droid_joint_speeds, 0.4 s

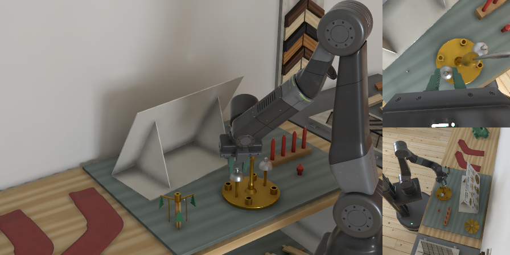R joints 0 18 118 -31 37 84, 429 -123 940, 19 -31 -93, -86 -51 -1, 28. Torso joints 411. Camera -128 1289 1806, 40 -80 -44, -90 -44 -1

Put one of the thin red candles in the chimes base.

[-0.03, -0.17, -0.20, 0.27, 0.36, -0.26, 0.75, 0.000]
